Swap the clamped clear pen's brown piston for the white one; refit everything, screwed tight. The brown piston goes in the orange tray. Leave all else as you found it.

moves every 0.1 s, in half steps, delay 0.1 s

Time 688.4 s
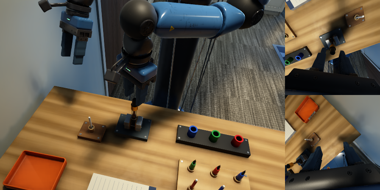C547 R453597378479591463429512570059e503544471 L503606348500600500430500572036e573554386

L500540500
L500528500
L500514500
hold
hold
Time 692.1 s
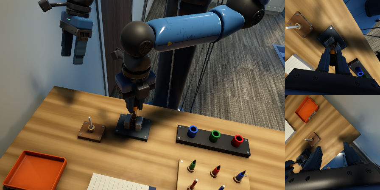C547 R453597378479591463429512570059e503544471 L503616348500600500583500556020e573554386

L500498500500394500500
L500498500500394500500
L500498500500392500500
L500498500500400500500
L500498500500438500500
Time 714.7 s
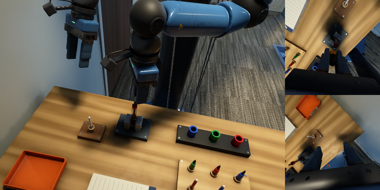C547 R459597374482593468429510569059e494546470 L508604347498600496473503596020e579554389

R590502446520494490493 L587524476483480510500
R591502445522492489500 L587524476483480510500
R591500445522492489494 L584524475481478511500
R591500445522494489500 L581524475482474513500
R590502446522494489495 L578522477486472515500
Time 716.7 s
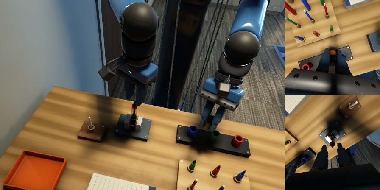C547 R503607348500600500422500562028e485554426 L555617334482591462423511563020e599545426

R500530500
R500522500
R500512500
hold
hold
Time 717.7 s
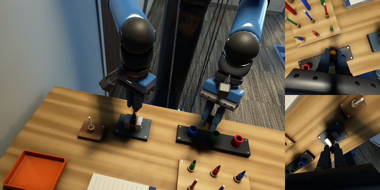C547 R503614348501600500422500562014e485554426 L555617334482591462423511563020e599545426

hold
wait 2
R500486500
R500470500
R500456500
R494450499
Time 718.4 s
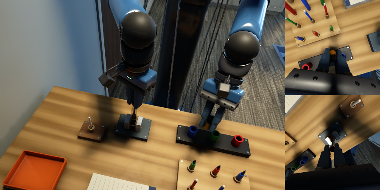C547 R503610348500600500422500562014e485554426 L555617334482591462423511563020e599545426

R469460495
R443478490
R423496487
R412510485
R407516485
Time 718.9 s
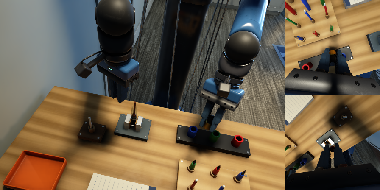C547 R489603346501600500422501562014e484554425 L555617334482591462423511563020e599545427

R411518484
R429528488
R451538491
R475538496
R492528499
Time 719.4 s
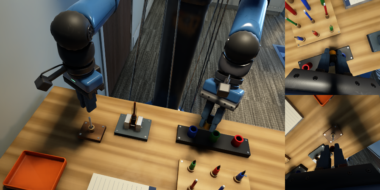C547 R470611342501600500422500562014e481553422 L555617334482591462423511563020e599545426

R498514501
R501504502
hold
hold
hold
R499510498
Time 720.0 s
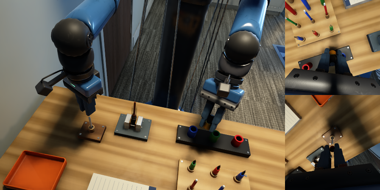C547 R470614343500600500422500562014e481553422 L555617334482591462423511563020e599545426

R499520498
R499522498
R499518498498500501500
R500514500
R501510502
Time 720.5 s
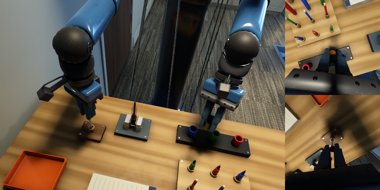C547 R469618342500600500422500562014e481553421 L555617334482591462423511563020e599545426

R501508502
R500508500
hold
hold
hold
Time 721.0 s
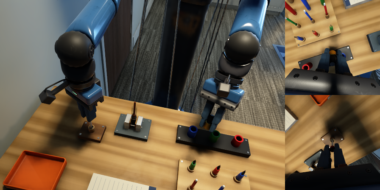C547 R470621342500600500422500562014e481553421 L555617334482591462423511563020e599545426

R500514500
R500532500
R501542502
R500544500
R500540500
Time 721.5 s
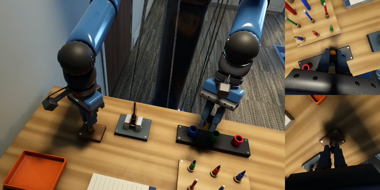C547 R470628342500600500422500562014e481553420 L555617334482591462423511563020e599545426

R500530500500500500511
R500516500
hold
hold
hold
hold
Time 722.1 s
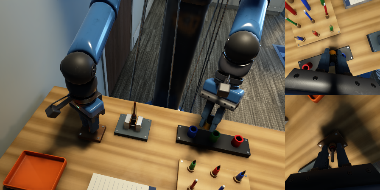C547 R470633342500600500422500562025e481553418 L555617334482591462423511563020e599545426

hold
hold
hold
hold
hold
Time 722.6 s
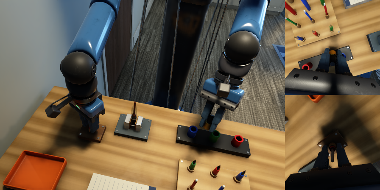C547 R470633342500600500422500562025e481553418 L555617334482591462423511563020e599545426

R500498500
R500484500
R500468500
R501446502
R504426502
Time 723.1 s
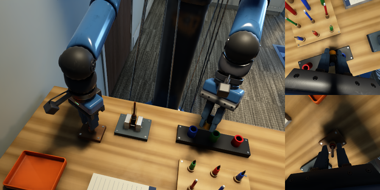C547 R470628342500600500422500562025e481553419 L555617333482591462423511563020e599545426

R517414503
R534416505
R560434510
R581452515
R592462517
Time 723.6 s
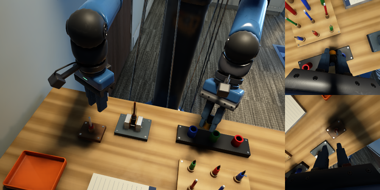C547 R480608344500600500422500562025e482554424 L555617334482591462423511563020e599545426

R595470517
R586486516
R574506513
R548530507
R520546503
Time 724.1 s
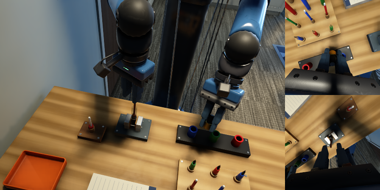C547 R502605348499600500422500562025e485554426 L555617334482591462423511563020e599545426

R504544502
R500532500
R500516500
hold
hold
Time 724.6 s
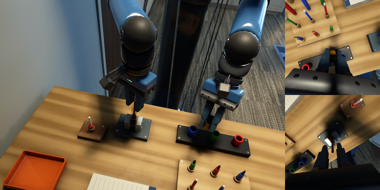C547 R503613348500600500422500562025e485554426 L555617334482591462423511563020e599545426

R500500500500500500475
hold
hold
hold
hold
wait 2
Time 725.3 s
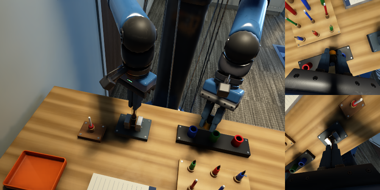C547 R503613348500600500422500562005e485554426 L555617334482591462423511563020e599545426

hold
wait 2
R500482500
R500464500
R502448499
R499438498
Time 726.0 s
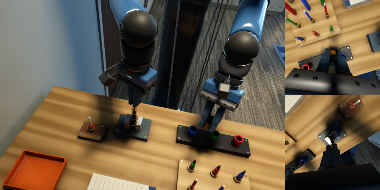C547 R503609348500600500422500562005e485554426 L555617333482591462423511563020e599545426

R488430491494500502500
R473438483489498506500
R446474468482496513500
R424506454476496518500
R412516448471496519500
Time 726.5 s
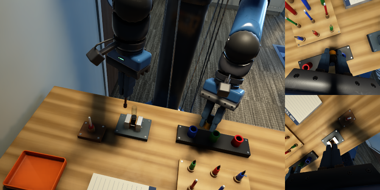C547 R495596342494599489421502561005e485554426 L555617334482591462423511563020e599545426

R411516447470496520500
R411516447468496521500
R412514448469494523500
R414514447469494523500
R414518447469496523500
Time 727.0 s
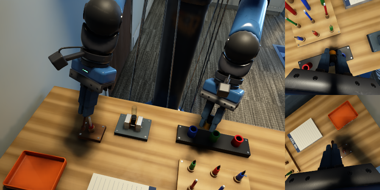C547 R470600327477590462417503556005e483554429 L555617334482591462423511563020e599545426

R414528447469496523500
R416540450471496521500
R422554455474496519500
R430566459476498518500
R443570467479498515500
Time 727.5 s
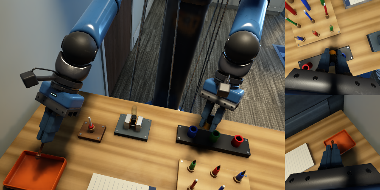C547 R447611314463571440415501553005e482554427 L555617334482591462423511563020e599545426

R459564475484498512500
R474550485490498507500
R484534492495498504500
R493518498
hold
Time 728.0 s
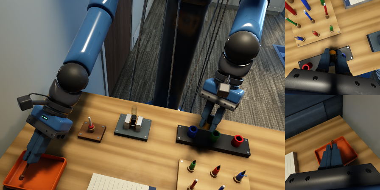C547 R438624308459561432414500552005e479553418 L555617333482591462423511563020e599545426

hold
hold
R501510502
R502520503497500500500
R502526503
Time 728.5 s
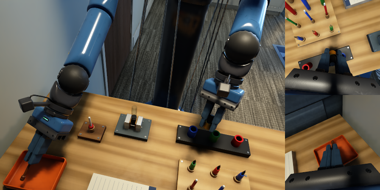C547 R439626308459561432414500552005e479553417 L555617334482591462423511563020e599545426

R504530505
R505526504
R504524502500502500519
hold
R501504502
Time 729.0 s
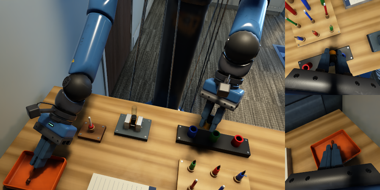C547 R440633309458560432415501552005e479552414 L555617334482591462423511563020e599545426

hold
hold
hold
hold
hold
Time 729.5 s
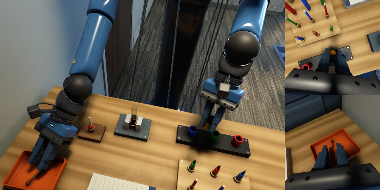C547 R440633309458560432415501552024e478552413 L555617334482591462423511563020e599545426

R501488504505500496500
R507474510510502493500
R516456518514502489500
R522442523521502485500
R529440529526502481500
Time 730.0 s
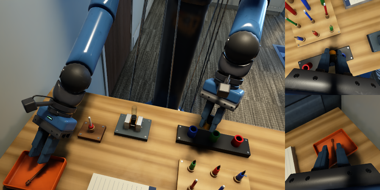C547 R442626312462568438416501554024e480553419 L555617333482591462423511563020e599545426

R532444533527502480500
R536454538527504480500
R539466539529504479500
R539482543530504480500
R542492546530504480500
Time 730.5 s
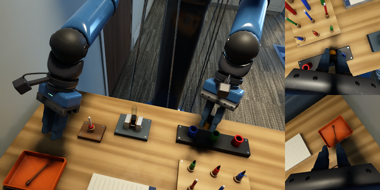C547 R452613322476588459417503556024e481554425 L555617334482591462423511563020e599545426

R544500550530506480500
R544502550529506481500
R543500548529506481500
R543502548531506482500
R536512543528504484500
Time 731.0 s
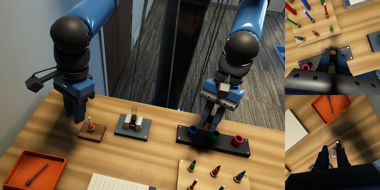C547 R464612336492599486420502561024e481554424 L555617334482591462423511563020e599545426

R531520535523504488500
R518526521514504492500
R506528508
R500518503
hold
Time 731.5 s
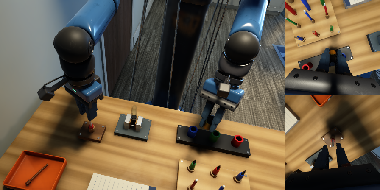C547 R470619342500600500422500563024e481553421 L555617334482591462423511563020e599545426

hold
hold
R500512500
R500524500
R501526502
R500522500
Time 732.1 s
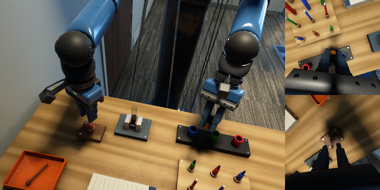C547 R470621342500600500422500563024e481553421 L555617334482591462423511563020e599545426

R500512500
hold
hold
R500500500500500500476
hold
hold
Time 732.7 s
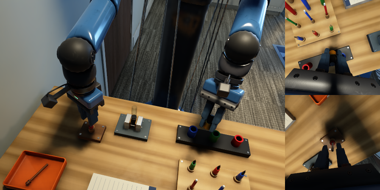C547 R470625342500600500422500563023e481553421 L555617334482591462423511563020e599545426

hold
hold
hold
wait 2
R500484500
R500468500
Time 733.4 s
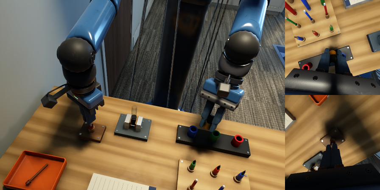C547 R470624342500600500422500563005e481553421 L555617334482591462423511563020e599545426

R504450502
R510434503
R524424505
R540424507
R557432510
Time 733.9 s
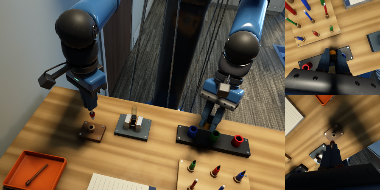C547 R473607343500600499422500563005e482553423 L555617334482591462423511563020e599545426

R574444513502500499500
R583462515
R589478516
R583492515
R570502511
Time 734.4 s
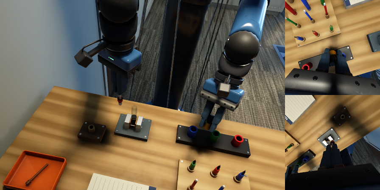C547 R495596347499600500422500563005e484554424 L555617334482591462423511563020e599545426

R543514508
R520520503
R506514501
R500506500
hold
